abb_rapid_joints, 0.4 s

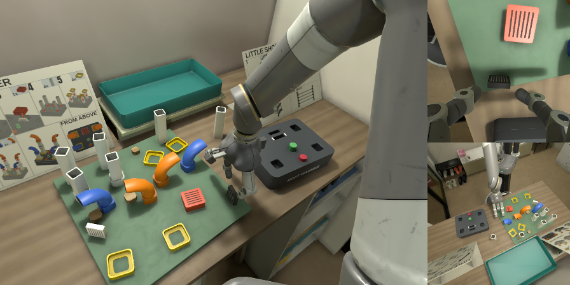R joints -9 25 14 123 -21 38 -11, 470 162 96, 0 0 -100, 84 55 0, 54, tips 0 -40 176, 30 124 157, 0 38 178, -30 122 159. Torso joints 843. Camera -29 191 706, 73 6 -69, 16 -98 8
MoveAbsJ [-8.9,25.3,14.3,123.1,-21.4,38.0,-11.2], vmax, fine, tool0;
g_MoveTo 54.3;
Set_thumb [0.0,-40.0,176.1];
Set_index [30.3,124.5,157.3];
Set_middle [0.0,37.6,177.9];
Set_ring [-30.3,122.4,159.1];
Set_torso [843.2];

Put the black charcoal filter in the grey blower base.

MoveAbsJ [-8.9,25.6,14.4,123.1,-21.4,37.7,-11.3], vmax, fine, tool0;
g_MoveTo 54.5;
Set_thumb [0.0,-40.1,176.3];
Set_index [30.3,123.6,157.6];
Set_middle [0.0,38.2,177.5];
Set_ring [-30.3,125.4,156.2];
